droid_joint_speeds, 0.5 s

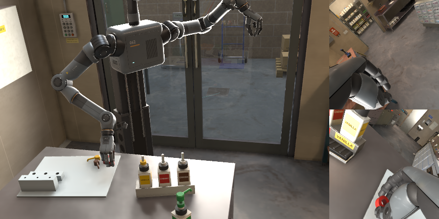R joints -30 51 -26 114 -14 -56 92, 347 -381 942, 1 1 -100, 77 -64 0, 19, tips 17 27 123, 25 62 125, 6 63 124, -13 41 61. L joints -25 81 54 118 74 -91 37, 425 538 1431, 0 0 -100, -90 -44 0, 5, tips 17 -36 124, 24 -57 125, 6 -57 125, -13 -40 67. Torso joints 907. Base. Camera 1710 -928 1906, -76 49 -43, 57 82 -7

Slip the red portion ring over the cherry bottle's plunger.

[0.53, -0.03, -0.03, 0.18, 0.38, -0.56, -0.26, 0.96, 0.000, 0.000, 0.000, 0.000, 0.000, 0.000, 0.000, 0.000, 0.000, 0.000, 0.002, -0.003, 0.00, -0.01, 0.01, 0.01, 0.00, 0.00, 0.00, 0.95, 0.000, 0.000, 0.000, 0.000, 0.000, 0.000, 0.000, 0.000, 0.000, 0.000, 0.000, 0.000, 0.002, 0.000, 0.000, 0.000]
